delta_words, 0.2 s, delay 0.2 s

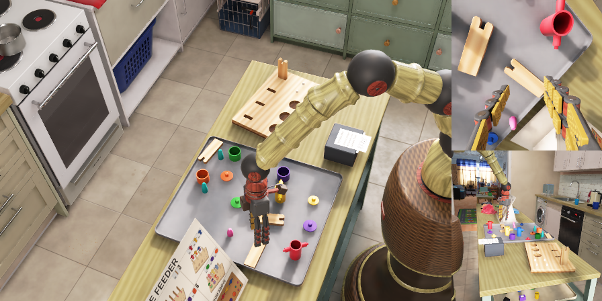R -11 1475 865, -2 99 -17, 32 -16 -94, 59. Base. Camera 1580, -6 77 63, 100 7 0

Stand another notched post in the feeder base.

R right 2 away 7 tipnear 1 ccw 27 tipleft 8 B500500500
